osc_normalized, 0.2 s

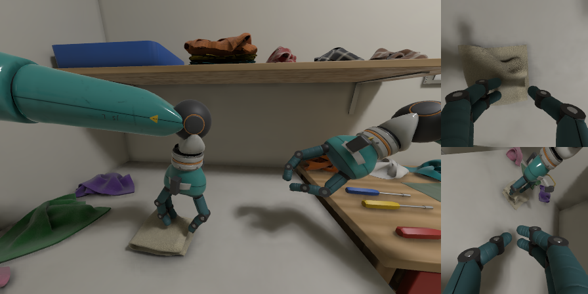R 501 -142 916, 10 82 -57, 66 38 65, 7, tips 0 -13 145, 12 12 146, -12 11 147. L 470 110 821, 3 17 -99, -28 -94 -17, 41, tips 0 30 145, 12 -29 147, -12 -28 147. Base. Head 3 17. Camera 201 5 1084, 95 5 -30, 5 -100 0

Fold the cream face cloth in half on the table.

[-0.055, -0.065, 0.059, 0.002, 0.165, -0.100, 0.89, 0.000, 0.000, 0.000, 0.000, 0.000, 0.000, 0.000, 0.000, 0.000, -0.005, 0.001, -0.050, 0.026, -0.010, 0.125, 0.35, 0.000, 0.000, 0.000, 0.000, 0.000, 0.000, 0.000, 0.000, 0.000, 0.000, 0.000, 0.000, 0.000, 0.000]
